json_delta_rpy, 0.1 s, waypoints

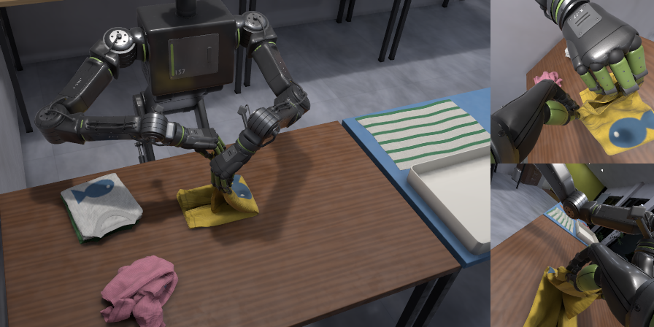R 405 -37 148, 2 34 -94, 7 94 34, 0, tips 16 42 123, 21 57 125, 5 57 125, -13 52 122, -28 54 110. L 525 -40 150, 0 8 -100, 0 100 8, 0, tips 15 -37 126, 21 -52 126, 4 -52 126, -12 -47 122, -28 -49 110. Base. Camera 1447 -396 1138, -67 30 -68, 36 93 6

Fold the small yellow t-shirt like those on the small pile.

{"right": {"position": {"x": -1.7, "y": -14.0, "z": -23.2}, "rotation": {"roll": -1.1, "pitch": 0.2, "yaw": 0.1}, "thumb": {"thumb_x": -0.3, "thumb_y": 6.4, "thumb_z": -2.4}, "index": {"index_x": -0.5, "index_y": -4.3, "index_z": -1.6}, "middle": {"middle_x": -0.7, "middle_y": -2.3, "middle_z": -1.2}, "ring": {"ring_x": 0.0, "ring_y": 0.9, "ring_z": 0.0}, "little": {"little_x": 0.1, "little_y": 0.3, "little_z": 0.0}}, "left": {"position": {"x": -1.3, "y": -13.3, "z": -24.5}, "rotation": {"roll": -0.7, "pitch": 0.0, "yaw": 0.1}, "thumb": {"thumb_x": 1.1, "thumb_y": -18.7, "thumb_z": -6.1}, "index": {"index_x": -1.4, "index_y": 11.0, "index_z": -3.6}, "middle": {"middle_x": 0.3, "middle_y": 4.7, "middle_z": -2.4}, "ring": {"ring_x": 0.0, "ring_y": -0.4, "ring_z": 0.0}, "little": {"little_x": 0.1, "little_y": 0.0, "little_z": 0.0}}, "base": {"forward": 0.0, "left": -0.3, "turn_left": 0.0}}
